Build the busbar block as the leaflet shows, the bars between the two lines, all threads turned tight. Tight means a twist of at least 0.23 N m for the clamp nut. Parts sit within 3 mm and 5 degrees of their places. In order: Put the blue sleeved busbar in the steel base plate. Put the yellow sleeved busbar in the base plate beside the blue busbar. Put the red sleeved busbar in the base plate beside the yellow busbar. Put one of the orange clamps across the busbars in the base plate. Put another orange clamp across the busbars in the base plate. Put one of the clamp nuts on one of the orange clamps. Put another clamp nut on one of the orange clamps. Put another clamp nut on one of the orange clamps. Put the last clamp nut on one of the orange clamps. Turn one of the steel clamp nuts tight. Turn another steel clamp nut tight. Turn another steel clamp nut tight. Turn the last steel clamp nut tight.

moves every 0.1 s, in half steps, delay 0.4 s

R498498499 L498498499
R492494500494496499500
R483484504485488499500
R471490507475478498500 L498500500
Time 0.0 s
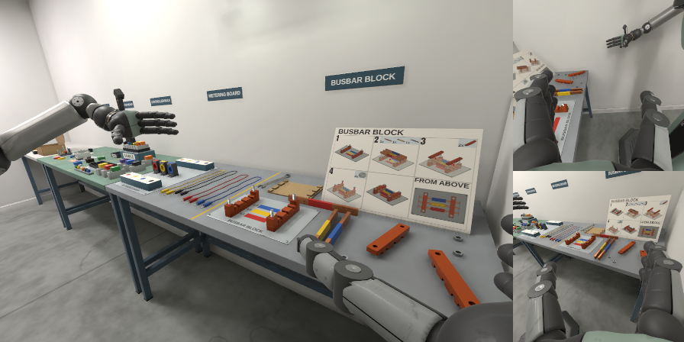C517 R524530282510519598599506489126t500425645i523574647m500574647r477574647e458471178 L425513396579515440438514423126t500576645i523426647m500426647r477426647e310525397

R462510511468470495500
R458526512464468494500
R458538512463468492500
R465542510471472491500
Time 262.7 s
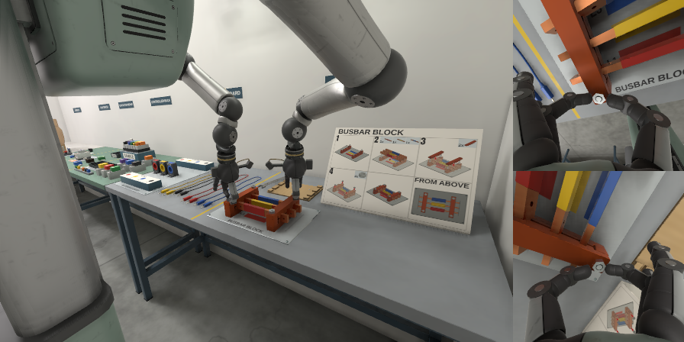C517 R524582430498599514489486598022t500479628i523581643m500519630r477581643e550492353 L468581431491599511561514422023t500522629i523404635m500481630r477405635e431467465

R498498500500390500500 L498500499500392500500i500499499r500499499
R498498499500392498500 L498498499502392500500r500496496
R498498499500392498500i500501499r500501499e484464551 L498498499502392500500r500496496e460518506
R498498499500390500500 L500500498500390498500r500496496
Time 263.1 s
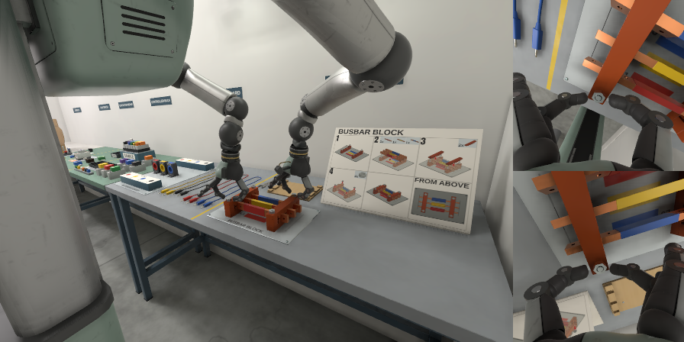C517 R524582430489599509420486558028t500477628i523598633m500523630r477598633e552485359 L468581431486599501599514492028t500524629i523398630m500478630r477399631e425473466

R500496498500390500500 L500500498500390498500i500498498
R499498496500390498500 L498500499500390500500
R500498498501392498500r500502498 L500498498502392500500
R498498499502390500500 L500498498501392498500t500499500
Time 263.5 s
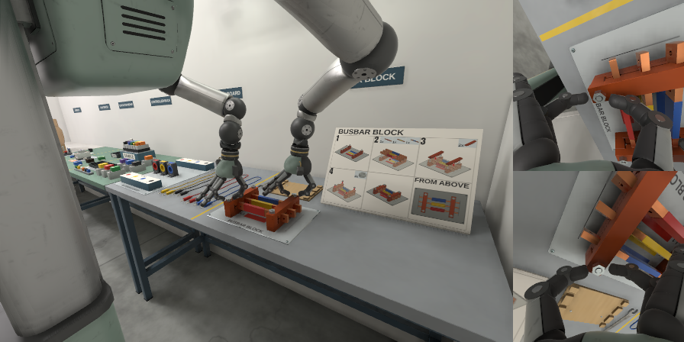C517 R524582430486599497403486481027t500477628i523602630m500522630r477602630e549477369 L468581430489599491573514567027t500524629i523399631m500478630r477401632e416478467

R500498498500390500500 L499500496500390498500e452520497
R498498499500390498500 L500500498500390498500
R498498499500392498500 L500498498500392500500
R500498498500392498500 L500498498500392500500
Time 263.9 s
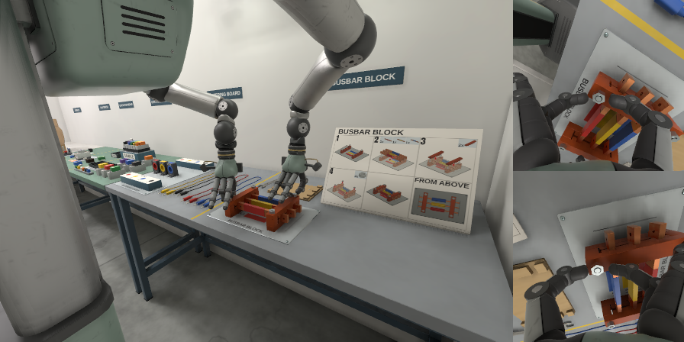C517 R524582430492599489448486416027t500477628i523603629m500522630r477601631e544472378 L468581430500599486501514599027t500524629i523399631m500478630r477401632e404484467

R500498498502390500500e487464524 L500498498501390498500
R500500498502390500500 L501498498501390498500
R499500496500394498500e501484504 L500500498500392498500e497520486
R499500496500406498500e512508489 L500500498500404500500
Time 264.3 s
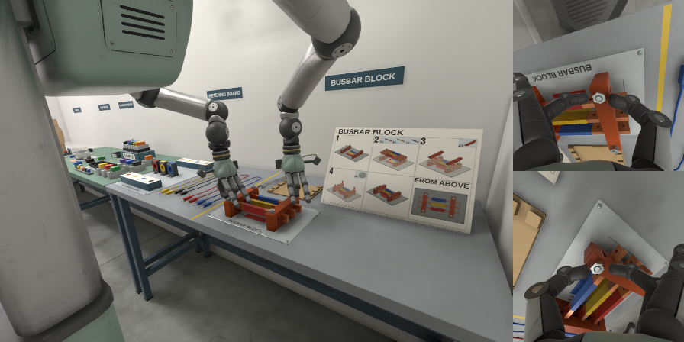C517 R524582430504599486527486405027t500477628i523603629m500522630r477601631e540465384 L468581430510599490428514568027t500523629i523399631m500478630r477401632e396489465

R501500496500422500500e518518481 L501500496500422500500
R501500498500454500500 L501500496500454500500
Lt500501500
R498498499500498500500 L498500499502498500500
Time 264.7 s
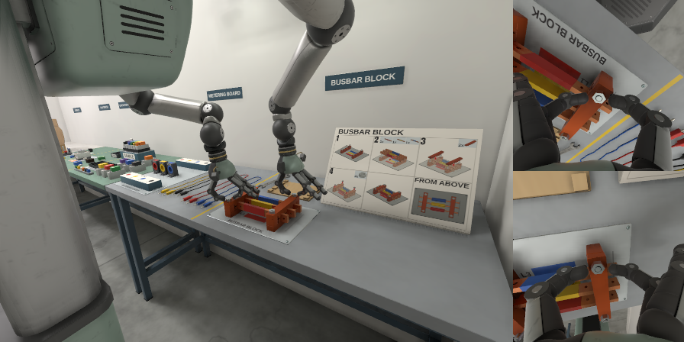C517 R524582430513599493587486453027t500477628i523603629m500522630r477601631e540461385 L468581431514599501401514495026t500523629i523399631m500478630r477401632e394493462

Lt500501501
R500498498 L500498498
hold
hold
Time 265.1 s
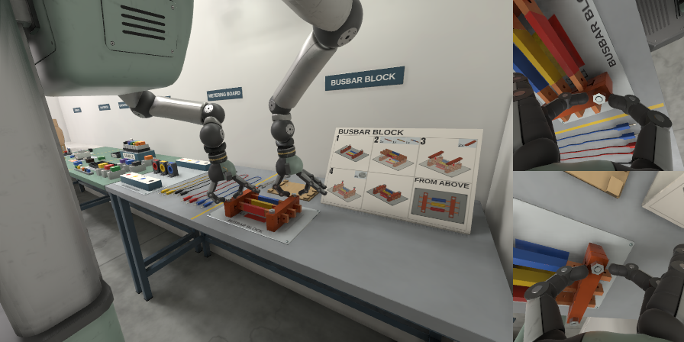C517 R524582430514599497597486480027t500477628i523603629m500522630r477601631e542462383 L468581431513599505407514467026t500523628i523399631m500478630r477401632e395495461

hold
R500498498500508500500t500501500m500498500r500502498 Lt500498500i500498498m500501500r500497497
R500496498502516500500t500505500m500495500 Lt500495500m500505500
R500496498502512500500 L500500498498502500500
R499498496500506500500m500495500
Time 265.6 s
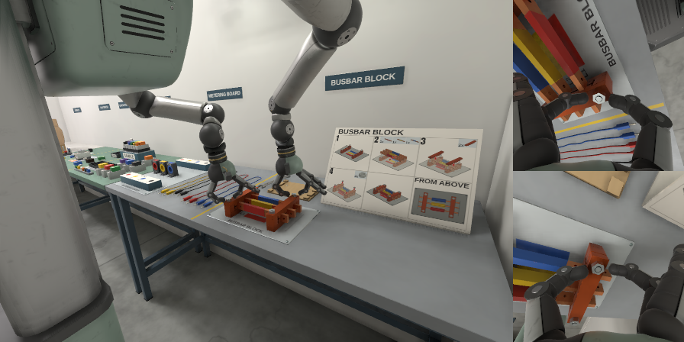C517 R524582430514599497597486480027t500477628i523603629m500522630r477601631e542462383 L468581431513599505407514467027t500523629i523399631m500478630r477401632e395495461

R499500496500504500500t500503500m500495500 L500498498500502500500t500497500m500505500
R500498498500506500500t500503500m500495500 L500498498502506500500
R500498498500512500500m500495500 L500500498500512500500t500497500m500504500
R500498498500522500500t500503500m500495500 L500500498500522500500t500497500m500505500
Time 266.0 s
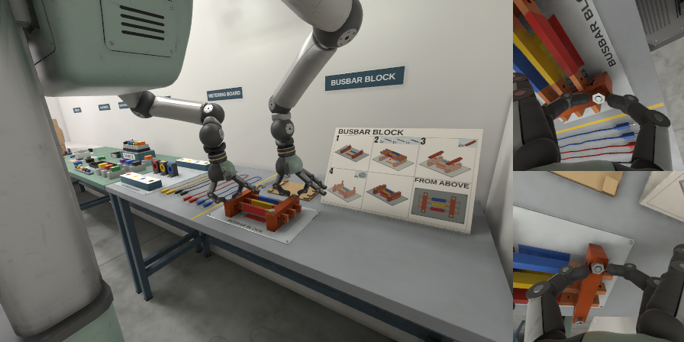C517 R524582430514599497595486472020t500480628i523603629m500518630r477600631e542462383 L468581431513599504406514468020t500520629i523400631m500482630r477401633e395495461

R500500498500542500500t500500499m500498499 L500498498500542500500t500500499i500498498m500503499
R500500498500562500500t500502498i500497503m500495497r500501499 L500500498500562500500t500497497i500501500m500508495r500499499
R500500498500588502500t500504498i500495505m500494497r500499501 L500500498500586500500t500493495i500504503m500514491r500502502
R500500498500608502500i500494505 L498500499500606500500t500491495i500506505m500515491r500505504
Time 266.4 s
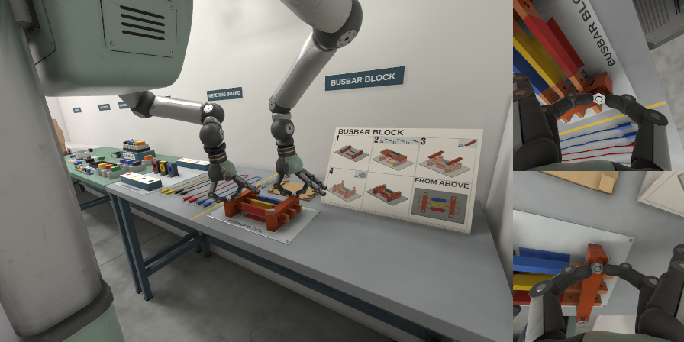C517 R524582430513599495592486463013t500482629i523603629m500513631r477600631e542463383 L468581431514599503404514477013t500517629i523400631m500486631r477401633e394494462

R499500496500614502500i500497502r500499501 L498500499500614500500t500490495i500505504m500515492r500506504
R499500496500614500500i500498501r500499501 L498500499500616500500i500504503r500506504e530470515
R499500496500616500500i500497502m500493497r500498501 L498500499500616502500r500505504
R499500496500616502500t500505498i500495504m500492497r500498502 L500500498500614502500i500503502r500507504
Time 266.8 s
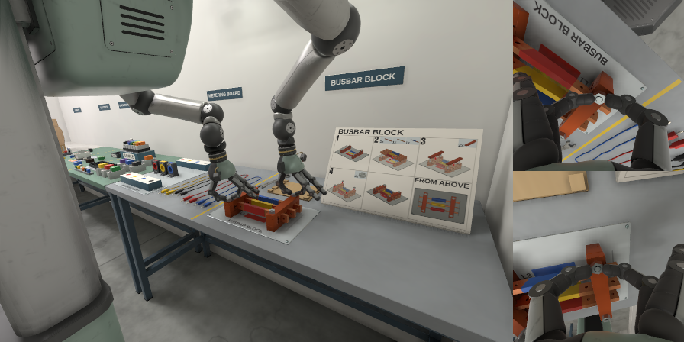C517 R524582430509599489561486422012t500482629i523600632m500513630r477599632e541469382 L468581431514599496405514528012t500517628i523405635m500487630r477403634e394490464

R501500496500616502500 L500500498500614500500
R501500496499616502500t500506497i500494504m500491496r500495503 L500500498500616500500
R501502496498616500500t500507497m500490495r500496503 L500500498500618502500i500501500r500504502e562472501
R501502496500616500500 L500500498500616502500i500501501r500505502
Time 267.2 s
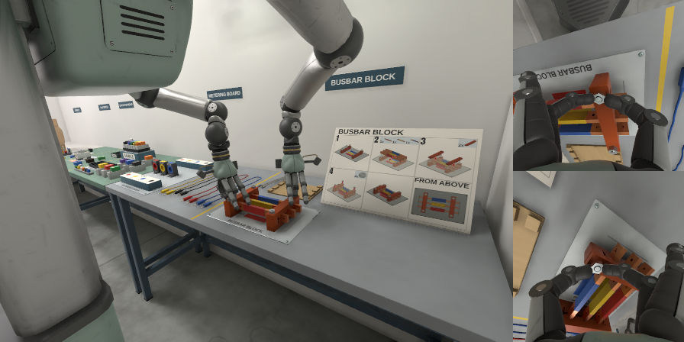C517 R524582430497599487479486403012t500482629i523596634m500512630r477597634e543475377 L468581430506599487460514590012t500517629i523409639m500487630r477410639e402485467

R501502496500616500500t500508496i500496502m500489494r500494504 L500500498500616500500i500502501
R501502496500616502500i500496502m500488493r500495503 L500500498500616500500i500504502r500504502
R501502496500616500500t500508495i500495503m500487493 L500500498500616500500i500502501r500503501
R501502496500618500500t500509495r500496502 L500500498500616500500i500503501e551472490
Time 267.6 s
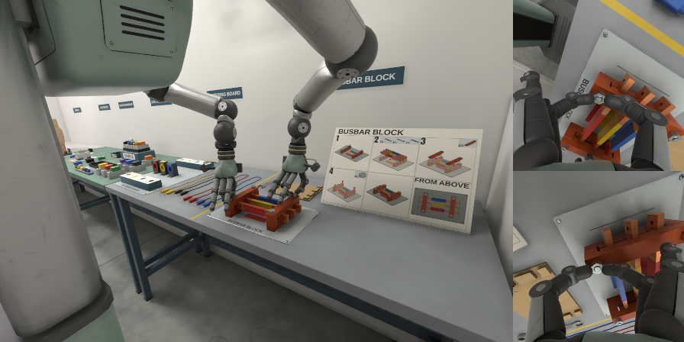C517 R523582430487599493412486454012t500483629i523590639m500512630r477593637e547482368 L468581430494599487543514589012t500517629i523412640m500487630r477416642e414479467

R501502496500618500500i500496502m500485492r500495503 L500500498500616500500i500503502
R501502496500616500500t500509494i500496502m500485491r500494503 L500500498500614502500
R501502496500616500500t500509494i500496502m500484490r500494503 L498500499500616502500i500504502
R501504496500614500500 L498500499500616500500i500501500
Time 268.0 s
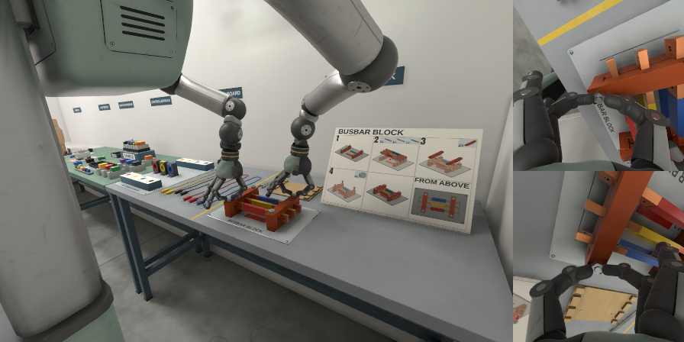C517 R523582431487599506409486538011t500483629i523585641m500512630r477588640e550490358 L467581431486599497596514524012t500517629i523415642m500487630r477421645e424474466

R501504494500616500500i500497502r500496502 L500500498500616500500
R501502494500616500500 L500500498500614502500i500501500
R501504494500602500500e478522510 L498500499500602502500e513470501
R501504496500582500500e490502519 L498500499500582500500i500503501
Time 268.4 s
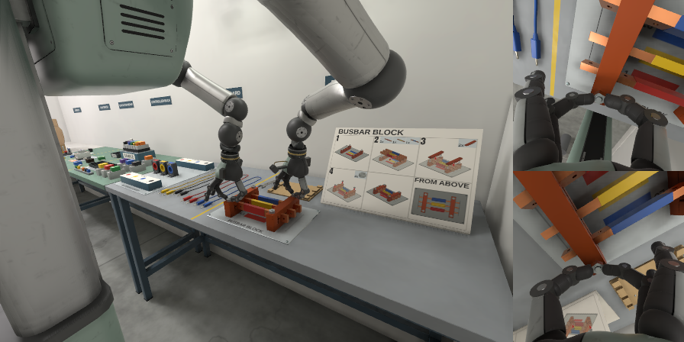C517 R523582431495599514471485595011t500484629i523581643m500513631r477582643e547497352 L468581431488599509580514442012t500517629i523419644m500487630r477422645e431468464

R501502496500550500500 L498500499500548500500
L498500499498516500500
hold
R502502493
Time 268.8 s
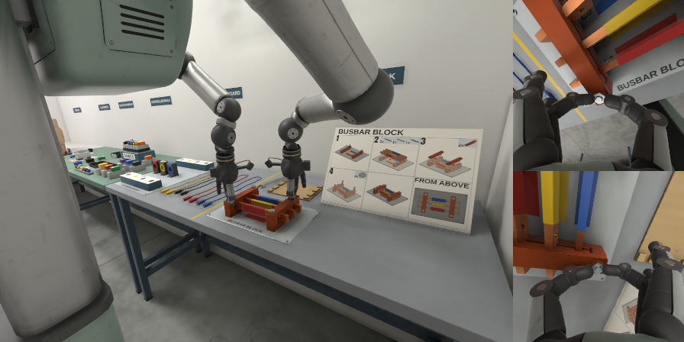C517 R524582431507599513548485587011t500484628i523579645m500513630r477579644e543501353 L468581431498599515514515402011t500517629i523420644m500488630r477422645e434462465

R502502493500500498500
R502502493500506498500
R502502493500514500500
R501502494500528500500
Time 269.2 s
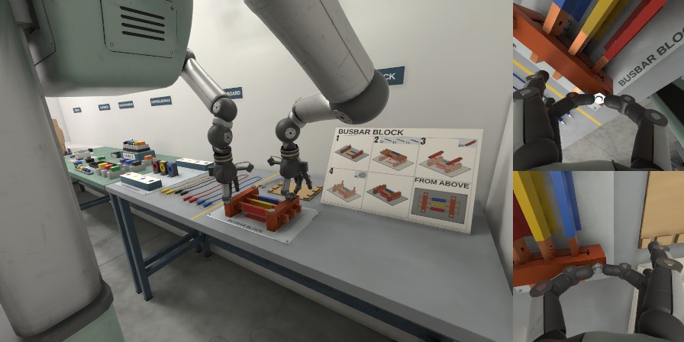C517 R524582431508599512560485579011t500484628i523579645m500513630r477579645e543501354 L468581431500599514500514401011t500517629i523422645m500488630r477422645e434461465

R501502494500540498500
R501502494500544498500
R502504493500542500500
R502504493498526500500
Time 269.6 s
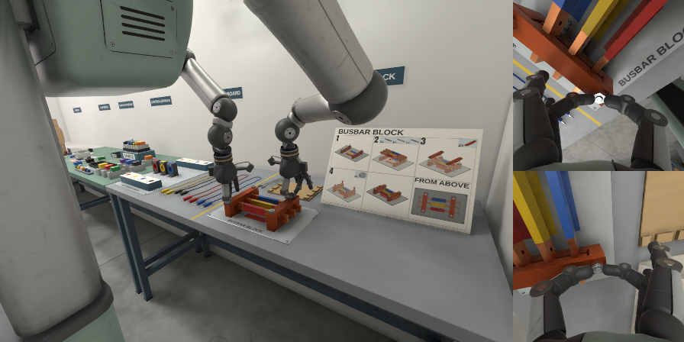C517 R524582431510599511569485570011t500484628i523579645m500513630r477579645e542502355 L468581431500599514500514401011t500517629i523422645m500488630r477422645e433461465

hold
hold
R500498498500500500500 L500498498500500500500
hold
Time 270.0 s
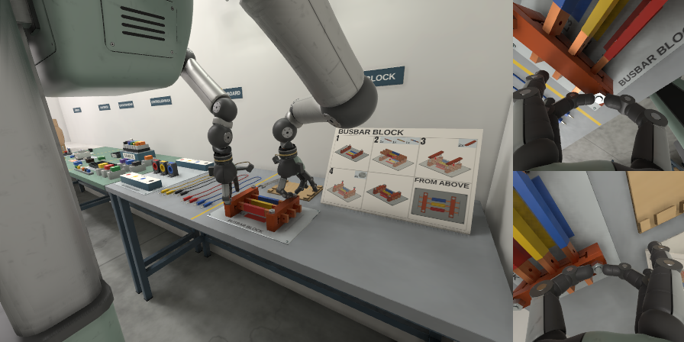C517 R524582431512599508587486548011t500484628i523579645m500513630r477579645e538503357 L468581431500599514500514401011t500517629i523422645m500488630r477422645e434461465

hold
hold
R500498498500500500500
hold
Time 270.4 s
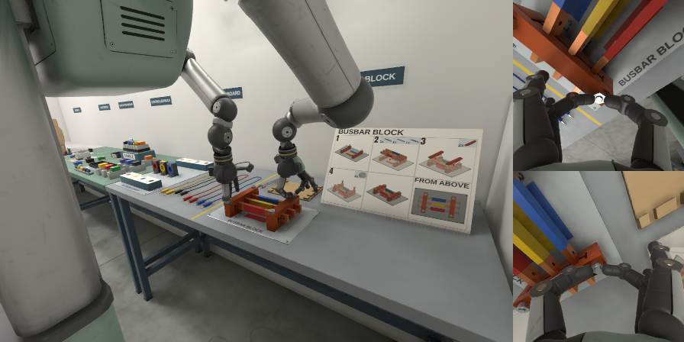C517 R524582431512599507587486547011t500484628i523579645m500513630r477579645e538503358 L468581431500599514500514401011t500517629i523422645m500488630r477422645e433461465

hold
hold
Rt500509495i500499500m500484491r500499501 Li500501500m500514492
R499500496501496498500t500504498m500492497r500499500 L498500499500498500500t500496498m500507497
